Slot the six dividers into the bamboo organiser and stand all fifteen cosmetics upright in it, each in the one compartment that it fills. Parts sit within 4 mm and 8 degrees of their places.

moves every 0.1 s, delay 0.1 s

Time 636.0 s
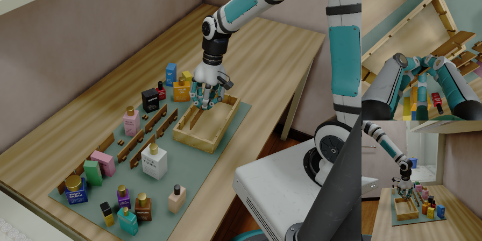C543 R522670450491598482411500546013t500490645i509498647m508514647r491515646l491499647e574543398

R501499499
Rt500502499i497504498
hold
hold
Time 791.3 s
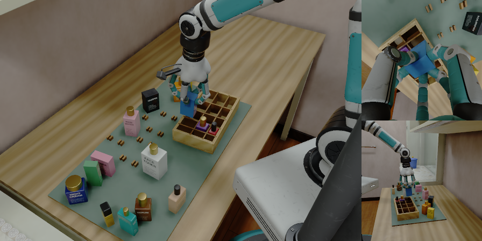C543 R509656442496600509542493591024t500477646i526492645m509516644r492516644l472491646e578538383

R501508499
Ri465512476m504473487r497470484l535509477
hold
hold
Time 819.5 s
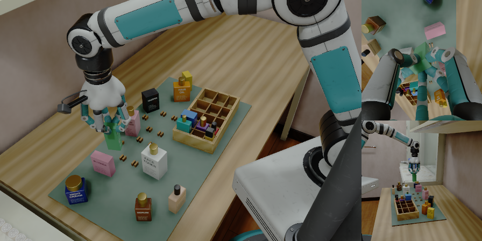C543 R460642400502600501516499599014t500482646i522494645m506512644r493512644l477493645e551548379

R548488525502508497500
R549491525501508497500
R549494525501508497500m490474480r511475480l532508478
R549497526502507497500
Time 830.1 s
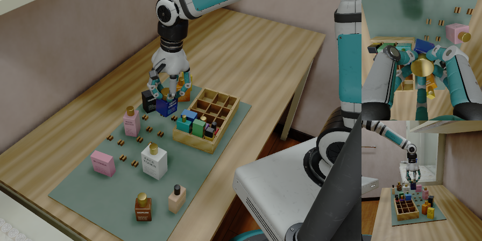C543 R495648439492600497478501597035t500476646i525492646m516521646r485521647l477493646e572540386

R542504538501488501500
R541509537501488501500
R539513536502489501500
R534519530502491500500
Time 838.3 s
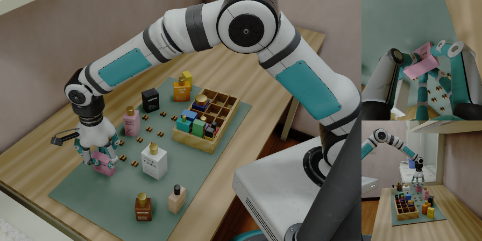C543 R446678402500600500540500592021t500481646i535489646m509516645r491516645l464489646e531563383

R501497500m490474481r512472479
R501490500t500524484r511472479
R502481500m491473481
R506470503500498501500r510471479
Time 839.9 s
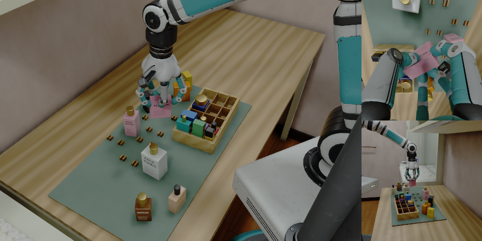C543 R490646431495600499475499597019t500481646i534489646m507515644r493515645l465489646e571540384

R547495531501480500500
R547497531501480501500m499472484r502470481l536511479
R548499531501480501500
R548501530502480501500m501472484r502470482l536512479
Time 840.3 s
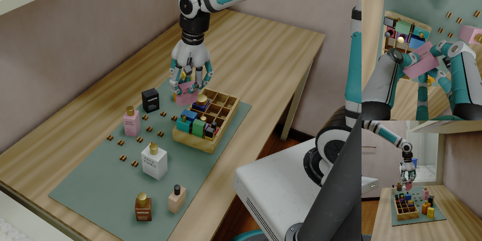C543 R510645444494600499448498585019t500481646i534489646m507515644r492515645l465488646e580538382

R547503530502480500500
R547506530502480500500i463512479m502471485r501469482
R547510531502480500500
R546516529502481501500m503471485r499469482
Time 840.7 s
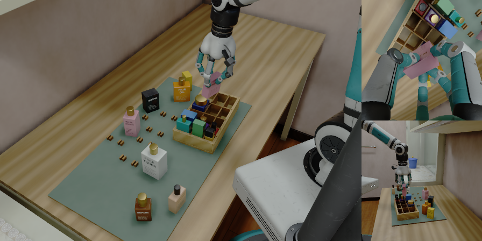C543 R527646455492600499428495569019t500481646i534489646m507515644r492515645l465488646e585537382

R542521527502482501500
R534527522501486500500
R524530516501490500500
R513526508
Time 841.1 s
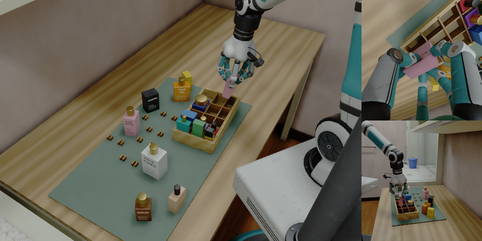C543 R544655466491600498413493548019t500481646i534489646m508515644r492515645l465488646e585538389

R505518502501498499500
R502509500
Rt500526482r499470483l537512478
hold
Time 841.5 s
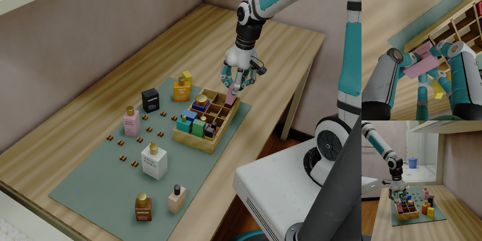C543 R548664469492600499410493544019t500481646i534489646m508515644r492515645l465488646e584540394

Ri463512478
R500499499l537511478
R499502498500500501500i463511479m504472486
R497505498
R498506499
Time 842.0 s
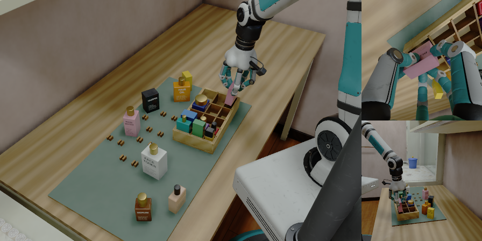C543 R547664469491600499410493544019t500481646i534489646m508515644r492515645l465488646e584540394

R500504500
R505503501
R507502501
R506503501
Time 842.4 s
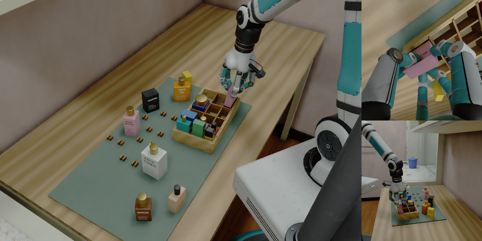C543 R547666469491600499410493544019t500481646i534489646m508515644r492515645l465488646e583540396

R502504500500500499500
R497508499500500496500i464511480r498471484
R494511499500501493500
R494514499500500492500
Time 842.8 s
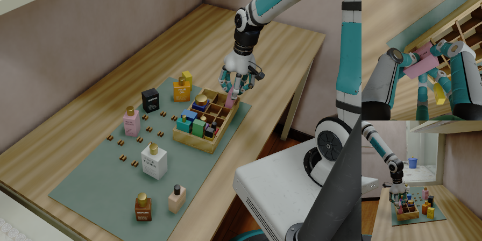C543 R547669469495600498410496544019t500481646i534489646m508515644r492515645l465488646e582541398

R495515499501500493500t500527482i463511479m504473487l537510479
R498513499501500495500
R500510499t500521487i471509486m500479490r501477488l529508486
R501505499500500499500t500507496i489503496m499494497r501493497l511503496
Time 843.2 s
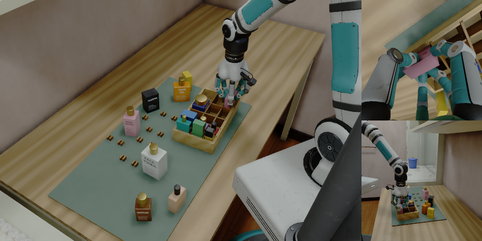C543 R546676469504600499410504544019t500481646i534489646m508515644r492515645l465488646e578543402

Rt500499500i500500501m501500500r499500500l500500501
Ri501500500m501500500r499500500l499500500
Rm501500500r499500500
Rt500500499i500500499m501500499r499500499l500500499
Rt500498499i502499499m503502499r498502499l498500499
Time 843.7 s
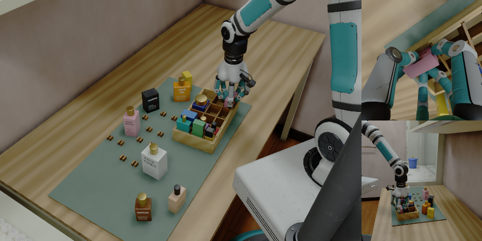C543 R546676469505600499410505544024t500478647i537488647m508517645r492517645l462487646e577544403

Rt500491499i506498499m508508500r492507500l494498499
Rt500484500i510496500m514514502r486515501l489497500
Rt500484501i511496501m513514503r487515502l488496501
Rt500488501i509497501m510511502r490511501
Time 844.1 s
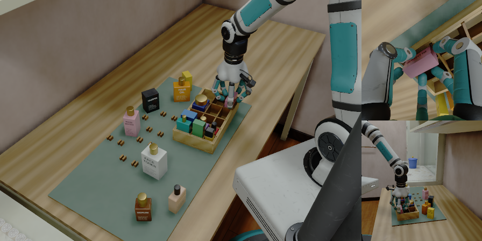C543 R546676469505600499410505544047t500467646i543486646m517526645r483525645l455485646e577544403

Ri504499501l496499501
Rt500498500i501500500
Ri499501500l501501500
Ri498501500l502501500
Ri497501500l503501500
Ri497501500l503501500
Ri497501500l504501500
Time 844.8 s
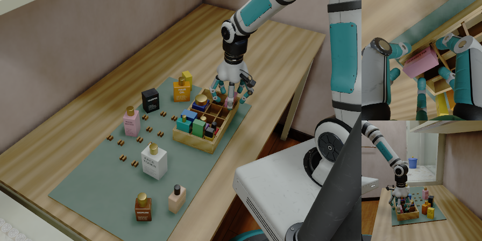C543 R546676469505600499410505544067t500459647i547485647m524534647r476533646l451484647e577544403

R500492500i497501500
R499485500t500502500m499498500l502500500
R491477500500503501500i496501500r501498501l504501500
R481474501500505501500t500502500i495502500l505502500
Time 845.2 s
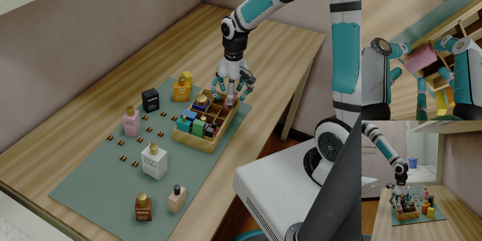C543 R545672469504600499411504544066t500459647i544486647m524533647r476533646l454485647e578543402

R467475502501508500500i495502500l505502500
R455479502501511501500i495502500r501499500l505502500
R448484502500513501500l505502500
R447488503500513501500l504501500
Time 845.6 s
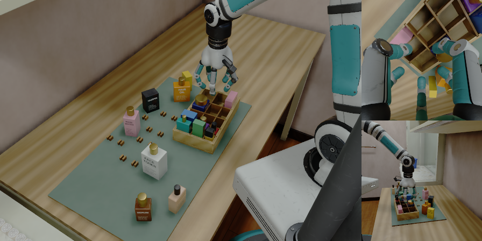C543 R529663470503600500417503556063t500461647i539488647m523532647r477532647l460487647e575543399

R446492503500513502500i499500500
R446494503501514502500
R446497503501514502500
R446501503501513502500
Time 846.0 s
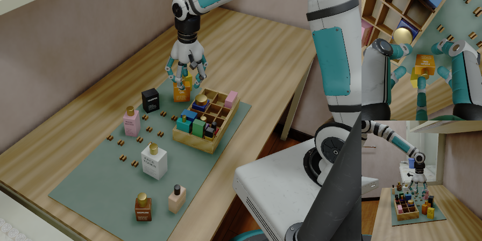C543 R505660471502600500431502572062t500461647i538488647m523532647r477531647l463488647e565548404

R447506503500513502500
R450510503500513502500
R459514502500511501500
R470517501501508501500
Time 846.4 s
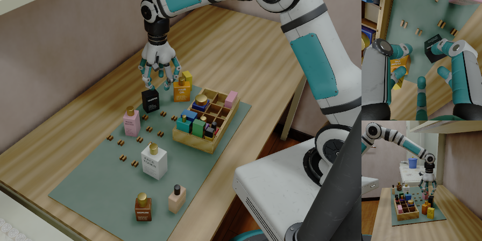C543 R483663473501600499446501584062t500461647i537488647m523532647r477531647l463488647e552557409

R483516501
R493513500500502502500
R499507500500501501500
hold
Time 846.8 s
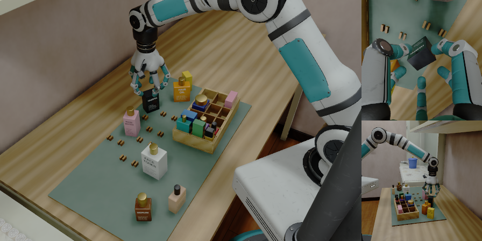C543 R476670473500600499451501587062t500461647i537488647m523532647r477531647l463488647e545563412

hold
hold
R502505500
R502512500t500502500i498501500m499499500r502498500l502501500
R502515500t500505500i495502500m497496500r504495500l505502500
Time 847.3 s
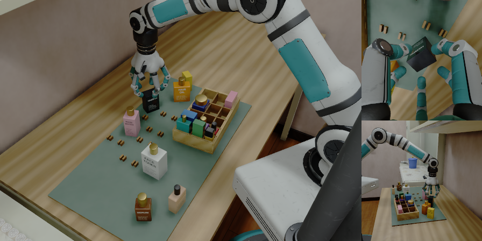C543 R476671473500600500451500587062t500461647i537488647m523532647r477531647l463488647e545564413

R501512500i495502500
R501506499t500505500i494501500m497496500r503495500l505502500
Rt500505500i494501500m497496500r504495500l505502500
Rt500505500i494501500m497496500r503495500l505501500
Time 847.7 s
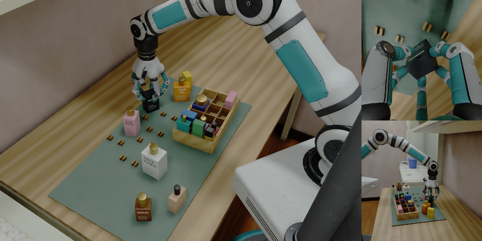C543 R476676473500600500451500587051t500466647i532490647m520528647r481526647l467490647e544566414

Rt500505500i499500500m497496500r504495500l501500500
Rt500505500i500500499m497496500r500499499
Rt500505500m497496500l500500499
Rt500505500m497496500
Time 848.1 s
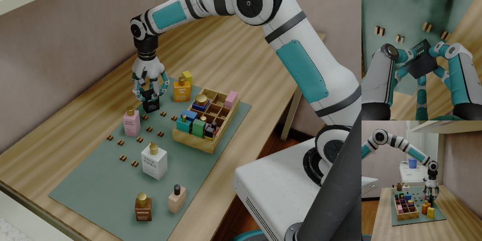C543 R476676473500600500451500587041t500473647i532490647m517524647r483524647l467490648e544566414

Rt500505500m500499500
Rt500509496i486505495m492488494r509488495l516505494
Rt500517490i473509486m484477484r517477486l529509486
Rt500524484i464511477m478468474r522470477l538511477
Rm482470477r517472479l536511478
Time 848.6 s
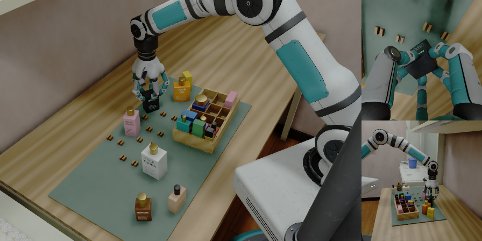C543 R476676473500600500451500587037t500476647i531491646m515523647r484523646l469490647e544566414

R501497500t500521487i469510482m490475484r509476485l532510481
R501491500t500517490i475508487m499480491r500482492l527508486
R502482500500499501500m500480491r499481492
R507472498500498500500t500518490i474508487m501479491r498480492
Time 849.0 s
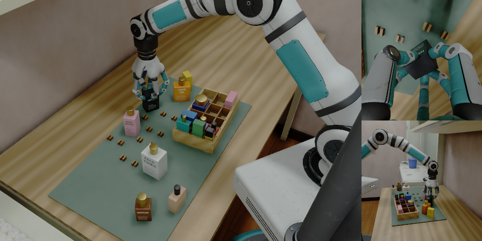C543 R476675473500600500451500587029t500476646i530491646m507520643r492520643l469490646e544565414

R515465496500496499500t500521488i471509484m500476489r500477490l530509483
R526464493501492498500t500523486i468510481m498473486r502475487l534511480
R537466490501488498500t500526484i465511478m497471484r503472485l536512477
R545471487500486497500m498470484r502472485
